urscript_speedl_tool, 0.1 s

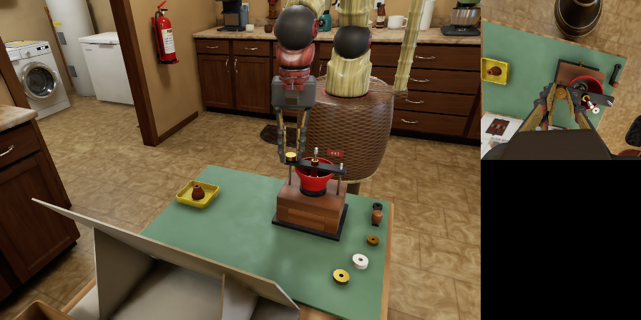R 104 368 650, 0 100 0, 99 0 -15, 24. Camera 1399, -3 51 86, 100 5 0

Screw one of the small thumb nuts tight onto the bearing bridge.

speedl(in_tool([0.000, 0.000, 0.000, -0.04, 0.01, 0.26]), a=5)
rq_move(189)
